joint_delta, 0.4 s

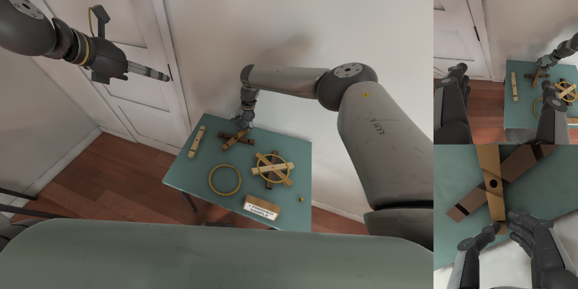R joints 94 9 -118 60 -67 12 98, 661 -115 43, 7 -4 -100, 70 71 1, 14, tips 0 -18 146, 23 13 146, 0 13 146, -23 13 147. L joints 119 71 -81 132 -75 -1 -132, 532 245 404, 68 -27 -68, -33 -94 4, 126, tips 0 76 145, 23 -74 147, 0 -74 147, -23 -74 147. Torso joints 761. Base. Camera 127 6 637, 57 3 -82, 5 -100 0

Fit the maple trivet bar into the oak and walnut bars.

R522508513516478506501511t500495498i500508500m500508500r500508500 L500501500500500501500500 B500500500
